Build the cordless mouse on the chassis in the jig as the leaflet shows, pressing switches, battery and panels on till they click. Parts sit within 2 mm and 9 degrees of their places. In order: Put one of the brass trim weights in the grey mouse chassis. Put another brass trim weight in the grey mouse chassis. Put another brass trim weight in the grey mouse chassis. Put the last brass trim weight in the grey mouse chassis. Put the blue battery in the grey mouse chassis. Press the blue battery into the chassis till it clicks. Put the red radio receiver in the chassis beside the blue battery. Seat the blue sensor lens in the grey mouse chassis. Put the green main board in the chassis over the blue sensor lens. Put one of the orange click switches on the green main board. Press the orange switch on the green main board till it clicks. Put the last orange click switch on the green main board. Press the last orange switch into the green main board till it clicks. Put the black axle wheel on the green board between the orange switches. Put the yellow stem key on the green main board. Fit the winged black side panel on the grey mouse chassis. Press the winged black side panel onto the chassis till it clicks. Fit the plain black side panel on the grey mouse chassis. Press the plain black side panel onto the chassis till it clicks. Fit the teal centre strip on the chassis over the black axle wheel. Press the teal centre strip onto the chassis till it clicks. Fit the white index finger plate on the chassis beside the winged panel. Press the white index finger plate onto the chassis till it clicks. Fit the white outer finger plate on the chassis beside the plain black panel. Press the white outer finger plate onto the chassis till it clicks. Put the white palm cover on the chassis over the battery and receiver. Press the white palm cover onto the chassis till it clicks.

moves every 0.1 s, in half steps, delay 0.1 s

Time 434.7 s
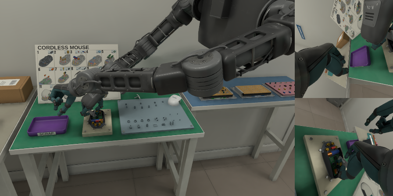C530 R445637454483592536428513432016t517525606i517568608m506543574r490541566e501584538 L420613421452586480564519426009t515470624i515436625m506456575r490460566e538552381

Rt500498500i501495500
Ri500495500
Ri500495500
Ri500495500
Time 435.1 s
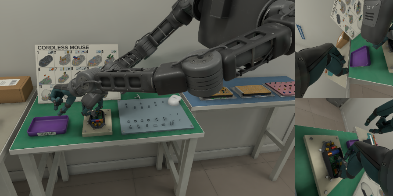C530 R445637454483592536428513432011t517527606i518563608m506543574r490541566e501584538 L420613421452586480564519426009t515470624i515436625m506456575r490460566e538552381

Ri501495500
Ri501495500
Ri501495500
Ri501495499
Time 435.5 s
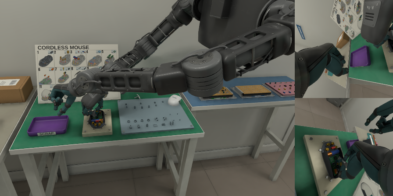C530 R444637454483592536428513432009t517525606i519556608m506543574r490541566e501584538 L420613421452586480564519426009t515470624i515436625m506456575r490460566e538552381

Rt500502500i500499499m500500499
Rt500503500i500500499m500500498r500500498
Ri499500500m500500497
Rr500500498
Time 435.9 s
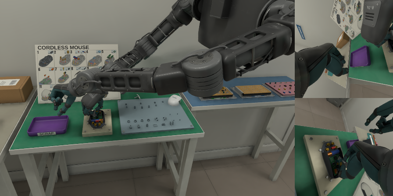C530 R445637454483592536428513432006t517527606i519553607m506543573r490541565e501584538 L420613421452586480564519426009t515470624i515436625m506456575r490460566e538552381

Ri500499500m500500498r500500498
hold
hold
hold
